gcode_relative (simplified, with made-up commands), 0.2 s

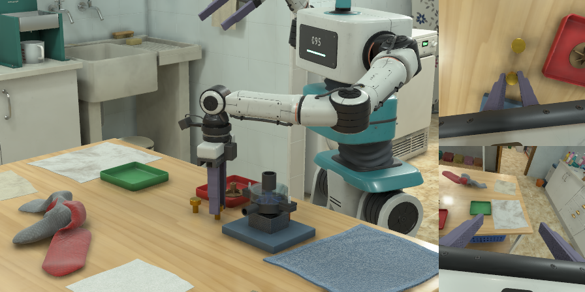R 300 -362 394, 84 7 -54, 14 -98 10, 128. L 528 222 33, 0 0 -100, -69 -73 0, 27. Base. Camera 1131 1721 668, -36 -89 -29, -93 38 -1

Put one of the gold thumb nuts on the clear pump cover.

T2 G91 G1 X-0.5 Y2.2 Z23.7 A0.0 B0.0 C8.7 S18.6
